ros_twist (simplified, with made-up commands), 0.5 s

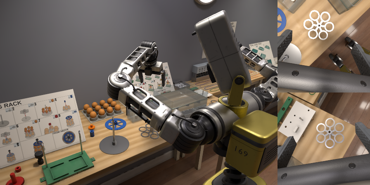R 435 -599 1191, 38 -49 -78, -79 -61 0, 110. L 479 19 1213, 17 -29 -94, -86 -51 0, 110. Base. Camera -317 683 1617, 74 -53 -41, -58 -81 0

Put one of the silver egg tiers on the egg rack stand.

right_twist: {linear: {x: 0.018, y: -0.024, z: -0.230}, angular: {x: -0.09, y: -0.08, z: 0.03}}
right_gripper: {position: 0.056}
left_twist: {linear: {x: 0.000, y: 0.000, z: 0.000}, angular: {x: 0.00, y: 0.00, z: 0.00}}
left_gripper: {position: 0.110}
cmd_vel: {linear: {x: 0.000, y: 0.000}, angular: {z: 0.000}}
